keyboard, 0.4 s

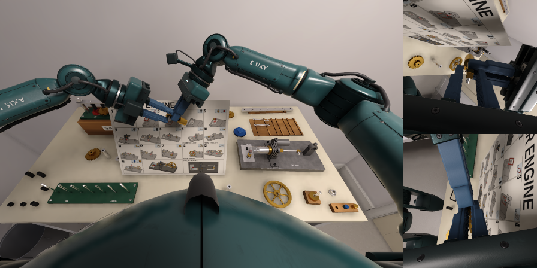R -79 318 337, -57 76 -32, -31 17 94, 7. L -102 309 330, 77 62 15, 55 -77 32, 21. Base. Head 0 50. Camera 594, 0 77 64, 100 0 0

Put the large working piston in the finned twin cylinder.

R> x7 L> a11 r9 s3
